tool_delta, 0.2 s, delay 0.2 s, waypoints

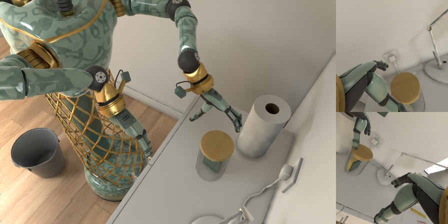R -83 585 331, 0 100 0, 70 0 -71, 80, tips 13 -7 104, 18 86 105, 3 86 105. L 130 608 393, -7 94 -34, -96 3 28, 81, tips 12 26 94, 18 -104 95, 3 -105 96. Camera 848, 0 81 59, 100 0 0

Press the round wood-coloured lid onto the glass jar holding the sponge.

R500499500500500500501i500501500m500500500 L466562452499500499500t500500500i500500500m500499499
